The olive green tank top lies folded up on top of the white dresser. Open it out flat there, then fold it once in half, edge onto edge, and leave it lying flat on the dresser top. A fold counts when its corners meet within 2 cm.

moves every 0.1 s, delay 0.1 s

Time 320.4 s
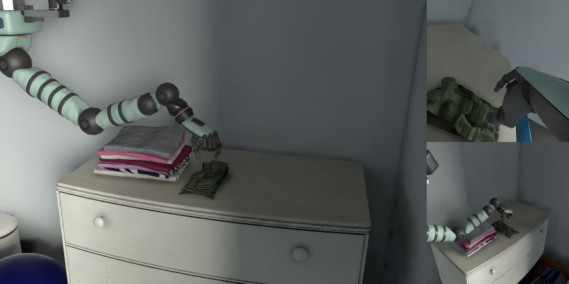C519 R493624573508600497592491462029t515516624i523577626m505544574r489540566l473538559e392606612

R498499493
hold
R500500500
hold
R501502502t500499500i500501500
R508508513501501502500t500495500i500504500
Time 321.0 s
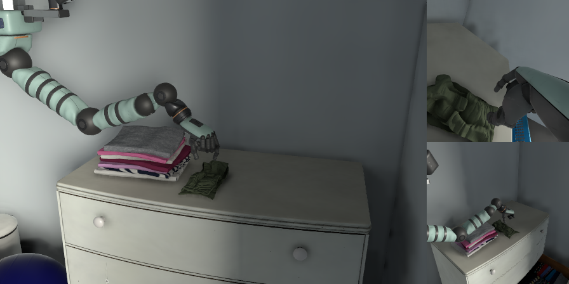C519 R492624571508600497592491462030t515516624i523577626m505544574r489540566l473538559e391605609

R514515525502502505500t500494500i500506500
R516517532502502506500
R515518532502502506500
R514519530502502506500
R514519527502502506500
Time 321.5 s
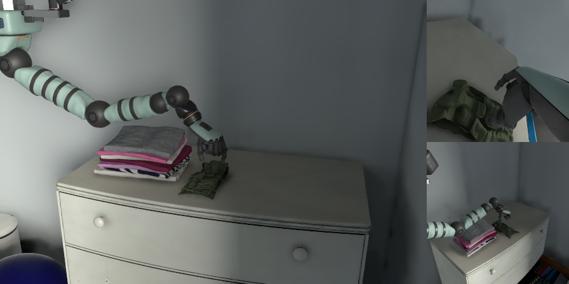C519 R498631583500600501591500459038t515510624i524583626m505544574r489540566l473538559e398600619

R510519520502502504500
R506518512
R502520504
R501519501t500498500i500501500
R499513500500500500500
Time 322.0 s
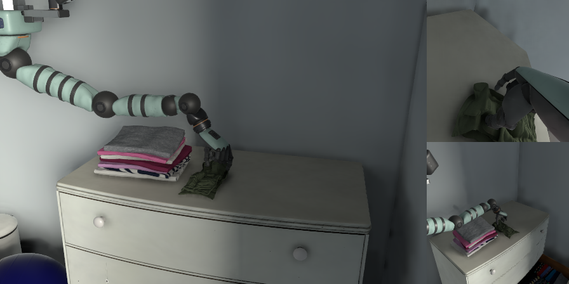C519 R503642593494600503590507457038t515510624i524583626m505544574r489540566l473538559e402594624

R498508500500500501500
R499505500t500498500i500502500
R499504501i500502500
R497505501499500498500t500496500i500505500
R497503501499500497500i500503500
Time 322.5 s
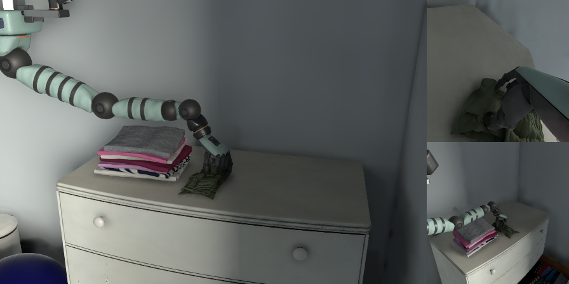C519 R502647593493600503590508457042t515508624i524585626m505544574r489540566l473538559e401595624

R496503501499500498500t501494500i501505500
R497502501
R497502502t501492500i501505500
R497502501
R496502501t500492499i500503500
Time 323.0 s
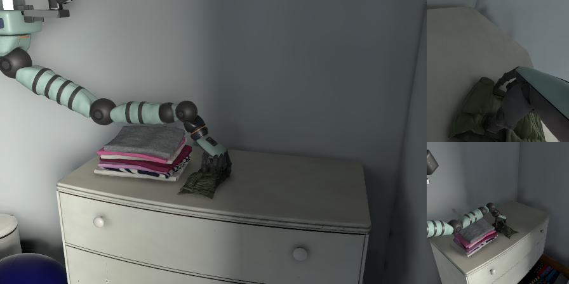C519 R501647593496600502590504457050t515502625i525591626m505544574r489540566l473538559e399601625

R497502501500500499500t500494499
R498502501
R499499500
R499488500t500499500
R499478500t500502501
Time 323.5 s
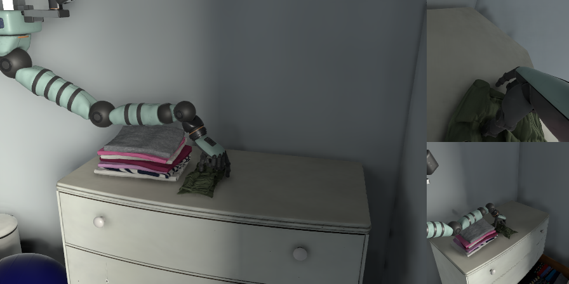C519 R500647593497600502590504457060t515495624i525594626m505544574r489540566l473538559e398603625

R499477496t500508501i500496500
R496484492t500511501i500493500
R493491488499500499500t500511500i499490500
R492496487499500498500t500510500i499489500
R491499486499500497500t500509500i499490500
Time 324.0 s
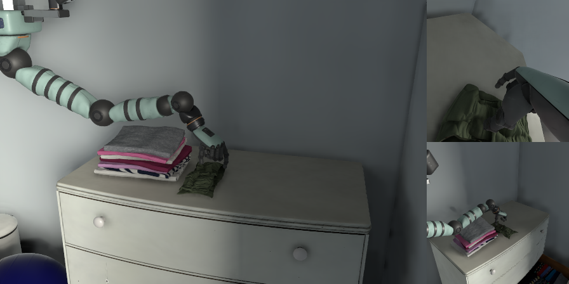C519 R498638590498600501590502457046t515504625i524587626m505544574r489540566l473538559e398602624

R491500485498500497500t500508500i500496500
R491501486498500497500t500502500i500497500
R492501486498500497500t500501500
R491503486499500497500t500501500
R492505488499500497500t500498500
